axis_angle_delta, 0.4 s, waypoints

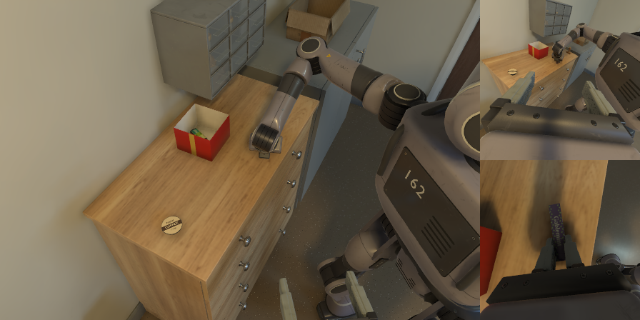R 300 -467 21, -25 -55 -79, -91 41 1, 22. L 427 99 323, -19 -94 -28, -98 19 4, 94. Camera 603 270 864, -18 -63 -75, -96 28 0

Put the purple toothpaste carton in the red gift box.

right position: 0.9 0.4 3.6; rotation: 0.21 0.22 0.95 3.7; gripper: 1.2
